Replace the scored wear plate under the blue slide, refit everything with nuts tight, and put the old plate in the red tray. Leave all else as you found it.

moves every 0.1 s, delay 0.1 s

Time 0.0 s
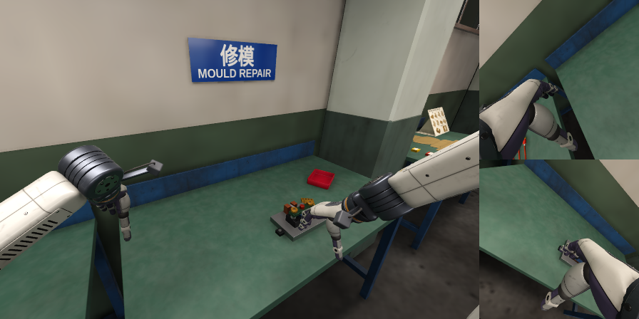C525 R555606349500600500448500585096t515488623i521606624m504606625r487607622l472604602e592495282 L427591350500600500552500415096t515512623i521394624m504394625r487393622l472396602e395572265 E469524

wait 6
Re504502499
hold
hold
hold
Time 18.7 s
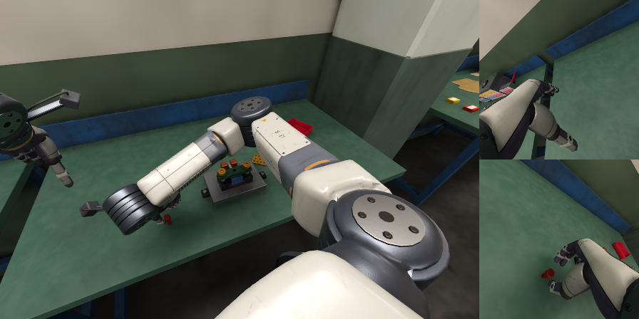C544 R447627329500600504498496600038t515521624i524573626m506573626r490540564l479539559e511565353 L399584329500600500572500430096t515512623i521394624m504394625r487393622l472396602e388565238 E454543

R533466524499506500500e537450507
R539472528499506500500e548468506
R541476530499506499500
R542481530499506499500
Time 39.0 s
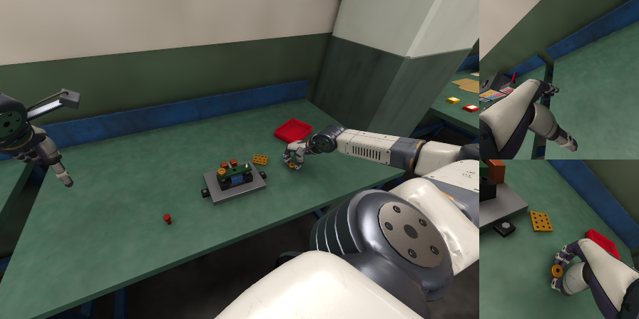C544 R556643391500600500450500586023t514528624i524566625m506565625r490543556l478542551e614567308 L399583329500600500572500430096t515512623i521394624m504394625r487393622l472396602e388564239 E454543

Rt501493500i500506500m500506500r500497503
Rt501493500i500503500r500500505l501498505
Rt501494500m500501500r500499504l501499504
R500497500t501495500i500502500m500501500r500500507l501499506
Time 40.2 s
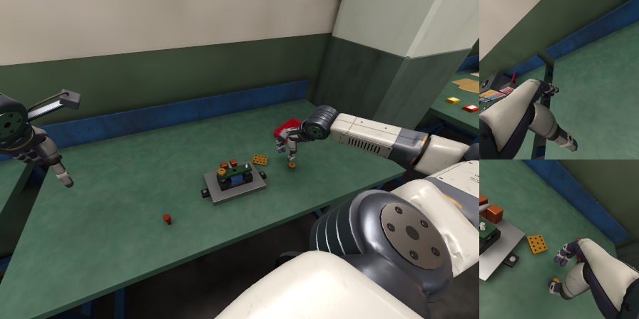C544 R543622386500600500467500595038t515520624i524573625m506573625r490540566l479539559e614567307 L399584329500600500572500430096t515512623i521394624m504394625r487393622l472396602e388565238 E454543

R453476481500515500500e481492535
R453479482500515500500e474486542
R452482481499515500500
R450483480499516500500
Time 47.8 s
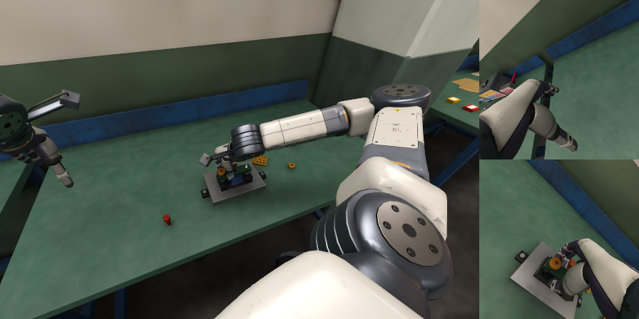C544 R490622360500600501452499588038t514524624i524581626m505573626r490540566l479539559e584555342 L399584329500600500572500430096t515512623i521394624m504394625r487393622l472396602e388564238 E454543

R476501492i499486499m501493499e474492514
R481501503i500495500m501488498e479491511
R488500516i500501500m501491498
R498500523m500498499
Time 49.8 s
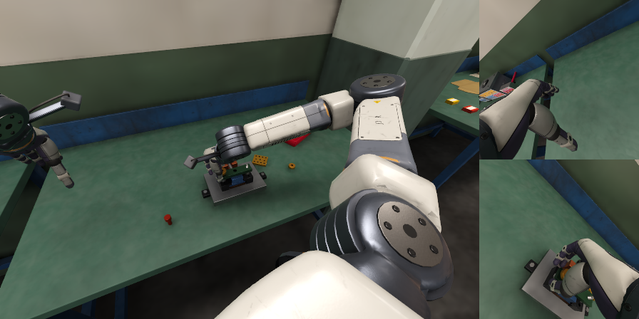C544 R482622360500600500451500587029t515524624i523566625m506569625r490540566l479539559e575553349 L399584329500600500572500430096t515512623i521394624m504394625r487393622l472396602e389565239 E454543

R506500525m500501500
R514500521
R520500517m500502500
R524501511t490506499
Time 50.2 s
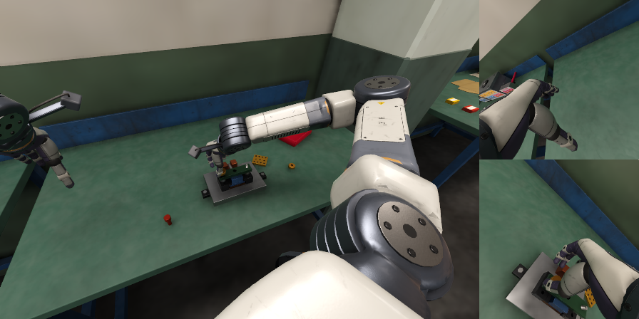C544 R484622368500600499450500587036t527518625i523569626m506569625r490540566l479539559e577553348 L399584329500600500572500430096t515512623i521394624m504394625r487393622l472396602e389565239 E454543

R526501506t484509499
R521501497t485515498
R512501485t495507499
R499499479t501501500
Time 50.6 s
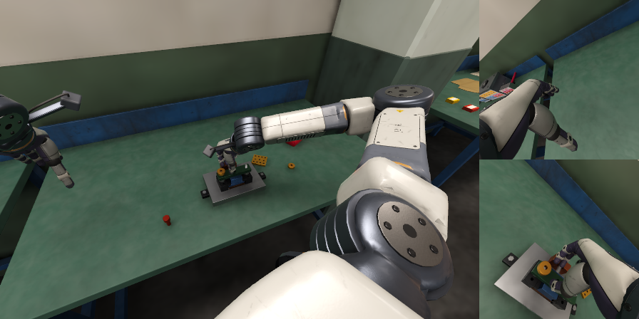C544 R492622367500600500451500587030t512525624i523569626m506570625r490540566l479539559e585555341 L399584329500600500572500430096t515512623i521394624m504394625r487393622l472396602e387565237 E454543

R488499481t503498501
R484500492
R485501501
R491501505i501494499
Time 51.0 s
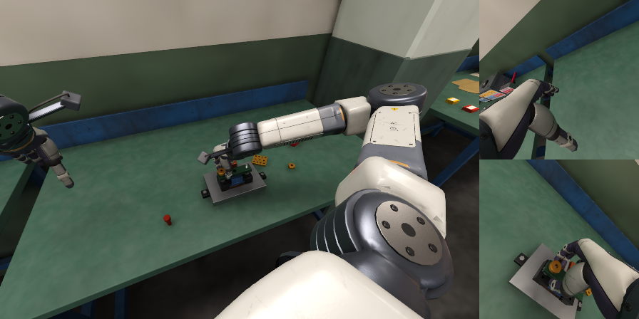C544 R488622363500600500451500587032t514524625i523573626m506570625r490540566l479539559e583555343 L399584329500600500572500430096t515512623i521394624m504394625r487393622l472396602e388565238 E454543

R496500502
Ri500499500
Ri500501500
hold
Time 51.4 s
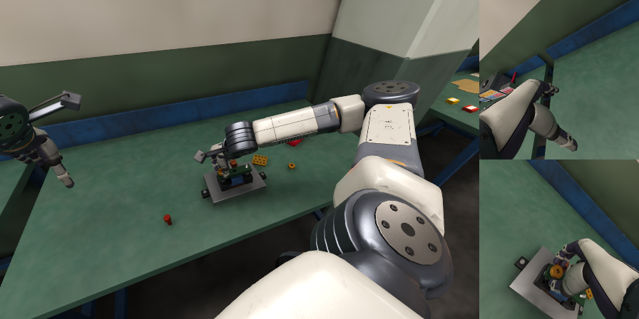C544 R487622364500600500451500587031t514524625i524569625m506570625r490540566l479539559e581555345 L399584329500600500572500430096t515512623i521394624m504394625r487393622l472396602e388565238 E454543

R500500503i500501500
R501499510
R504499515
R512499514t500502499
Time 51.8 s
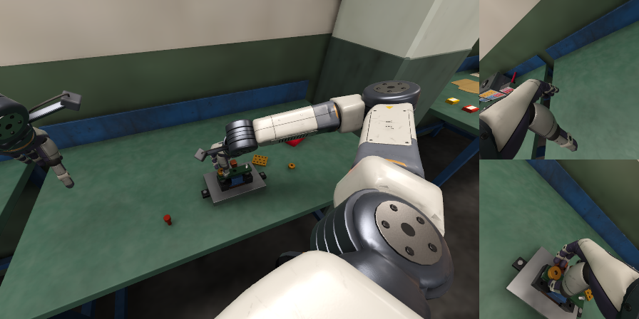C544 R487622366500600500450500587035t516521625i524570625m506570625r490540566l479539559e581555345 L399584329500600500572500430096t515512623i521394624m504394625r487393622l472396602e388565238 E454543

R517499507
R515500494
R508500482
R499500477
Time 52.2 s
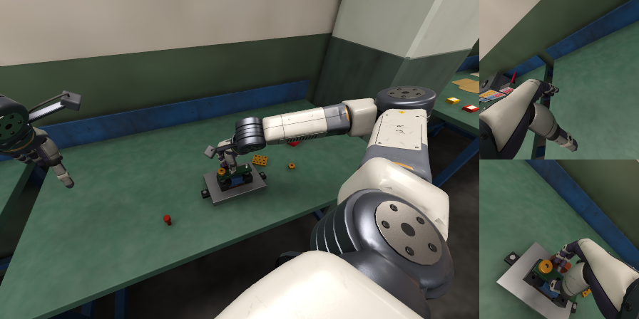C544 R493622366500600500451500587031t515524624i524570625m506570625r490540566l479539559e586556341 L399584329500600500572500430096t515512623i521394624m504394625r487393622l472396602e388565238 E454543

R490500477
R482500479
R477501482i501489499e474491515
R476501489i500484498e474490515
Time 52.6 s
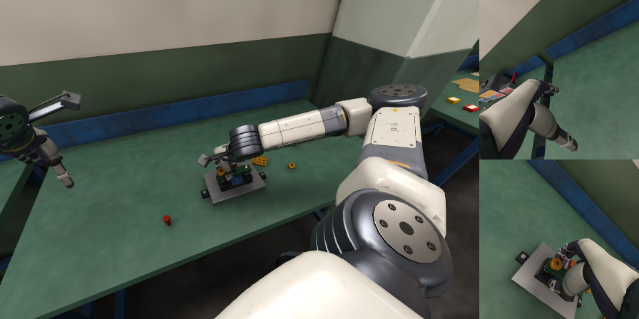C544 R489622359500600501452499588039t515524624i524580626m505577626r490540566l479539559e583556342 L399584328500600500572500430096t515512623i521394624m504394625r487393622l472396602e388565237 E454543

R478501498i499488498m501489498e476490513
R485500510i500499500m501488498
R493500520i500503500m500495499
R502501524i500504501m500500501
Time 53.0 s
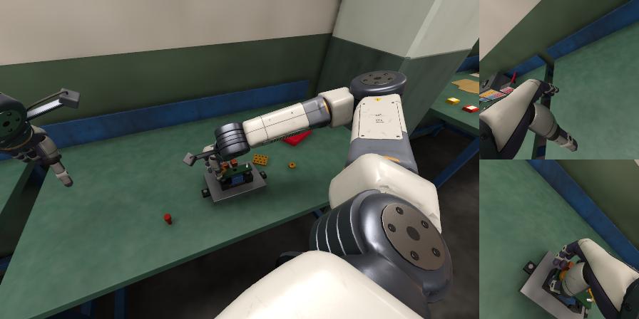C544 R481621361500600500451500587028t515524624i524566625m507568625r490540566l479539559e575551349 L399583329500600500572500430096t515512623i521394624m504394625r487393622l472396602e388564239 E454543

R510500523
R516499518m500502500
R522500515t492504500m500501500
R526501509t490506500
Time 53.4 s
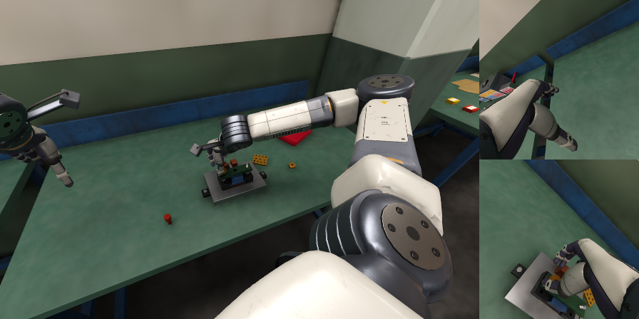C544 R485621369500600499450500587038t528517625i524570626m506569625r490540566l479539559e578552348 L399583329500600500572500430096t515512623i521394624m504394625r487393622l472396602e389564239 E454543

R526501502t484513499
R517501491t489515498
R507500480t497503499
R497499475t502499500
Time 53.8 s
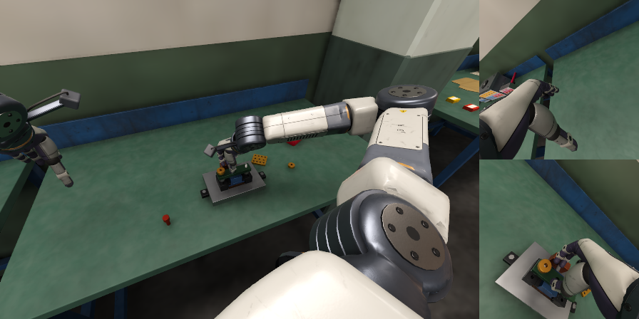C544 R492621366500600500451500587028t511527624i524570626m506570625r490540566l479539559e586555341 L399583329500600500572500430096t515512623i521394624m504394625r487393622l472396602e387564238 E454543

R490499477t504497501
R482500480
R478501483t501499500i501488498
R476501488i500485498e474491515
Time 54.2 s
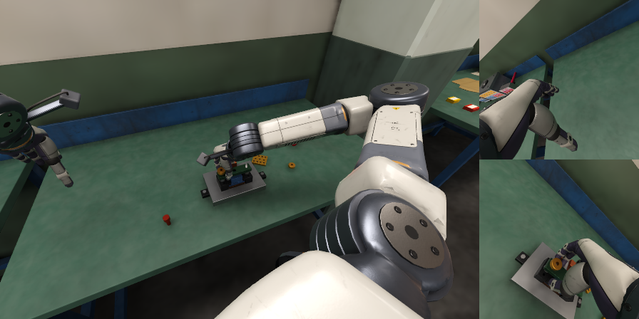C544 R488621360500600501452499588038t515524625i524579626m505576627r490540566l479539559e583554342 L399584328500600500572500430096t515512623i521394624m504394625r487393622l472396602e388564237 E454543

R479501497i499489498m501490498e477490513
R485500511i500499500m500489497
R493501521i500503501m500496499
R502501525m500501500
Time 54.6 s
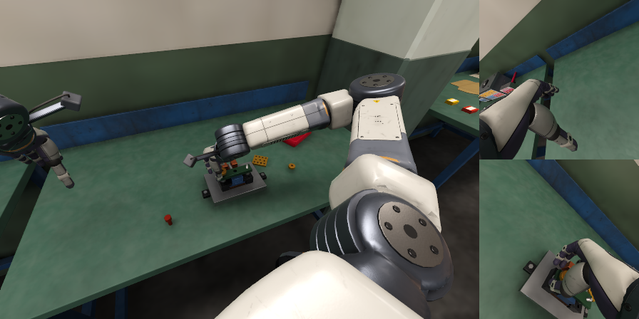C544 R481622362500600500451500587028t515524624i524566625m506568625r490540566l479539559e575552349 L399585329500600500572500430096t515512623i521394624m504394625r487393622l472396602e388565239 E454543

R510500523
R516499518
R522500514t492503500
R527501508t490505500
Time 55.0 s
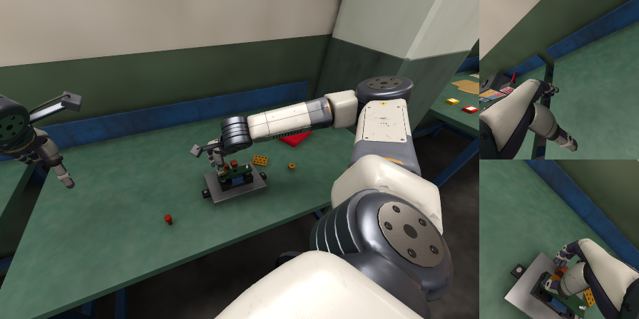C544 R485622369500600499450500587037t528518625i524569626m506570625r490540566l479539559e578553348 L399585329500600500572500430096t515512623i521394624m504394625r487393622l472396602e389565239 E454543

R526502502t486511499
R516501490t492512498
R505500481t498503499
R493499479t501499500
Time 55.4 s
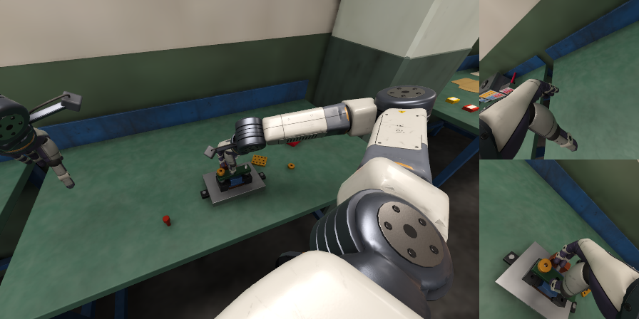C544 R492622366500600500451500587029t513526624i524569626m506570625r490540566l479539559e586556341 L399585329500600500572500430096t515512623i521394624m504394625r487393622l472396602e387565237 E454543

R485500486t503503501i500494500m500495501
R484501497i500497499m500495500
R489502505500498500500i500496499m500495500
R495501504500493500500t500503499i499496499m500498499
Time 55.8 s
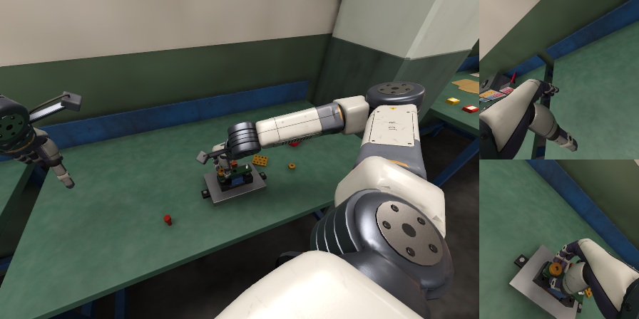C544 R488622363500600500451500587025t515528625i524569626m506566626r490540566l479539559e583555344 L399585329500600500572500430096t515512623i521394624m504394625r487393622l472396602e388565238 E454543

R498499501500485500500t501509497i499494499m500497498r500500498l500500499
R499499500500475500500t502515495i499491498m500495497r500500497l501500497
R499500501500467500500
R500499501499463500500t502515496i499493499m500493498r500500497
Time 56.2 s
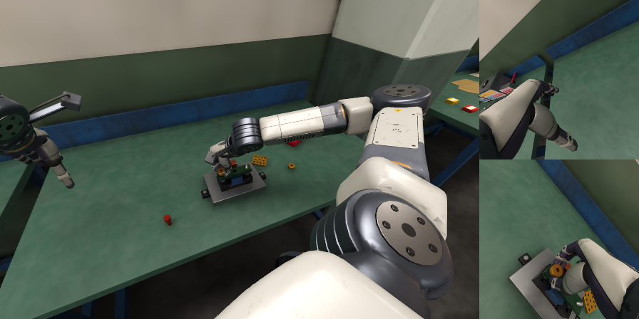C544 R487622364501600500429500571021t515529624i523566625m506565624r490540564l479539557e585555343 L399584329500600500572500430096t515512623i521394624m504394625r487393622l472396602e388565238 E454543

R500498500500464501500t502517495i499492498m500492498r500500497l501501497
R499498500500467501500t502519494i499491497m499491497
R499499500500473500500t502520494i499490497r500500497
R499499500500485500500r500501497l500500498
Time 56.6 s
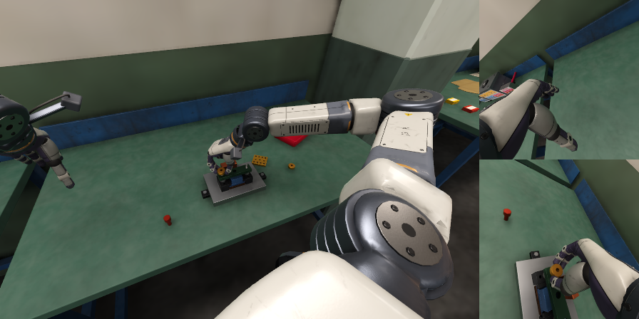C544 R487622364500600500404500530020t515530624i524566625m506564625r490540560l479540554e589556340 L399584329500600500572500430096t515512623i521394624m504394625r487393622l472396602e388565238 E454543

Rt502518494i499492498m500493497l500500498
R500500500t502515496i499494499m500495498r500501498
R500500500t502517495i499493498m500494498r499501498l500501499
Rt501513496i499494498m500495498
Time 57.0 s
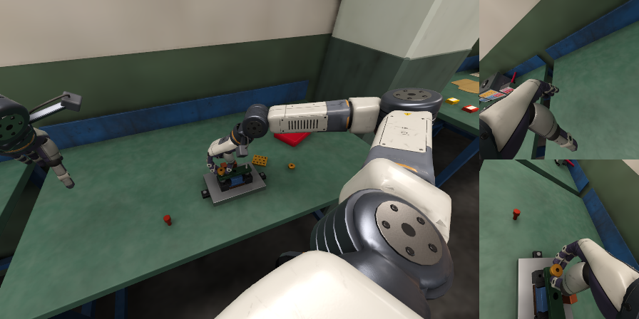C544 R487622364500600500402500522021t515530624i524566625m506564625r490541558l479540552e588556340 L399585329500600500572500430096t515512623i521394624m504394625r487393622l472396602e388565238 E454543

R500494500r499501499l500501499
R499487500r500501499l500501499
R495481504500502500500
R491480510500505500500t501514496i499493498m500494498r500501499
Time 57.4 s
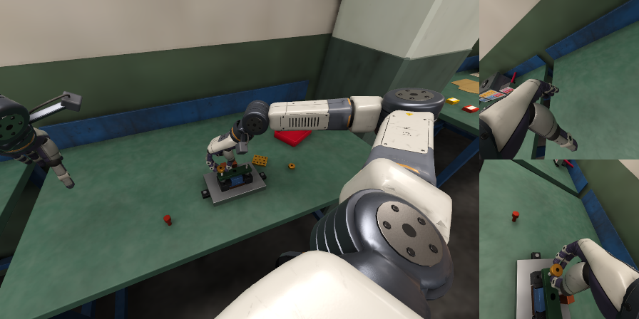C544 R487618364500600500402500522021t515530624i524566625m506564625r490542556l478541551e589556340 L399585329500600500572500430096t515512623i521394624m504394625r487393622l472396602e388565238 E454543

R481486521500507500500t501516495i499492498m500493497
R472497530500509500500t501518494i498490498m500492497
R465507536500511500500t501519494m500491497
R464514537500512500500t502520494i498489497e459492521
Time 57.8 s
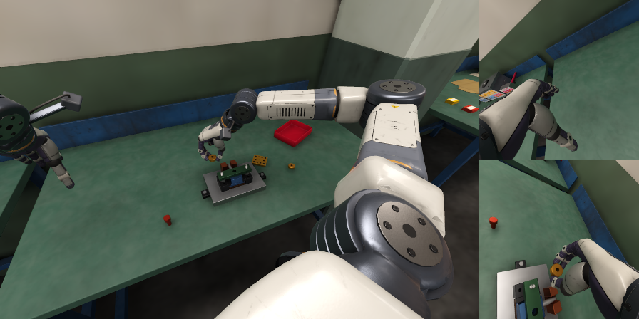C544 R478614374500600500405500533020t515530624i524566625m506564625r490543556l478542551e581554345 L399584329500600500572500430096t515512623i521394624m504394625r487393622l472396602e388565238 E454543

R466520536501512500500
R467522535501512500500
R469527533501512500500
R470531533501512500500
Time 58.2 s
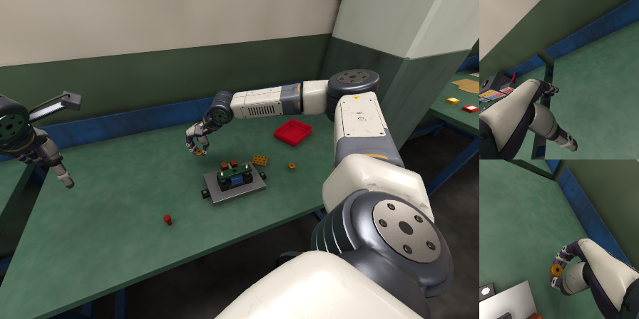C544 R464622388500600499412500548020t515530624i523566625m506564625r490543556l478542551e564552353 L399584329500600500572500430096t515512623i521394624m504394625r487393622l472396602e388565238 E454543

R473535529501512500500e456510509
R477537525501511500500e459511507
R485534516501509500500t502519494
R494529508501506500500
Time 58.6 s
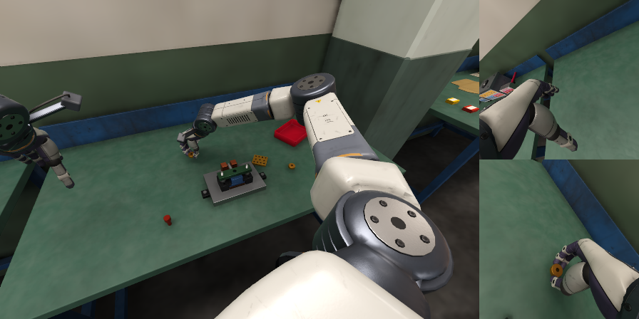C544 R453636400500600500421500562020t515530624i523566625m506564625r490543556l478542551e546556357 L399584329500600500572500430096t515512623i521394624m504394625r487393622l472396602e388565238 E454543

R499520503
R501513501t501514496i499492498m500494498
R501506500t501512497i499493498
hold
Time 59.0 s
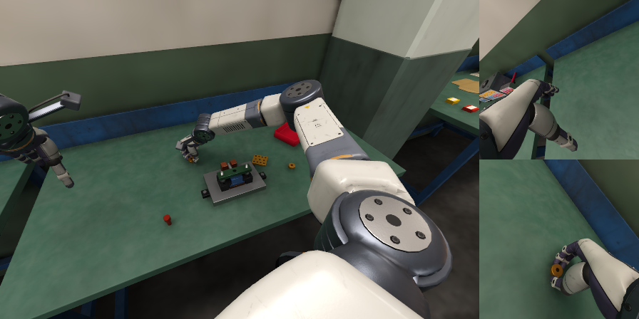C544 R452643401500600500424500564020t515530624i523566625m506564625r490543556l478542551e540560357 L399584329500600500572500430096t515512623i521394624m504394625r487393622l472396602e388565238 E454543

hold
R500501500
hold
Rt500508498i500496499m500497499
Rt500501500i500499500m500499500
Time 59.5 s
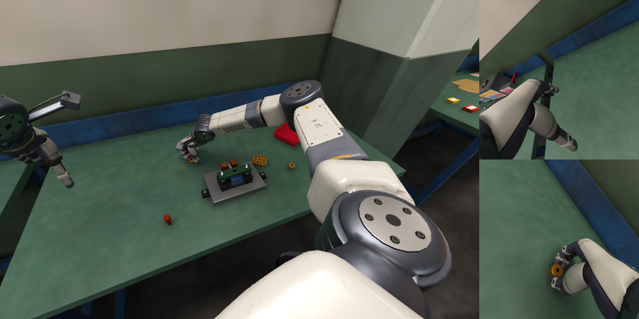C544 R452643401500600500423500564021t514529624i523566625m506564625r490543556l478542551e540560357 L399584329500600500572500430096t515512623i521394624m504394625r487393622l472396602e388565238 E454543

Rt500498500i500502500m500502500
Rt500496500i500504500m500504500
Rt500493500i500507500m500507500r500499501l500499501
Rt501493500i500506500m500506500r500499502
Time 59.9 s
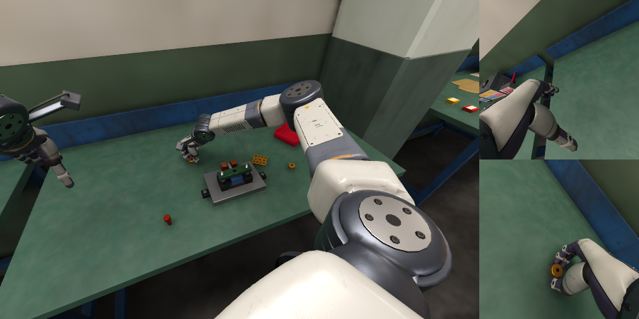C544 R452644401500600500423500564026t514527624i524569625m506567625r490543556l478542551e540560357 L399584329500600500572500430096t515512623i521394624m504394625r487393622l472396602e388565238 E454543

Rt501493500i500503500r500498506l501498505
Rt501494500r500499504l501499504
R500498500t501493500i500503500m500503500l501498504
R500489500r500498503l500499504
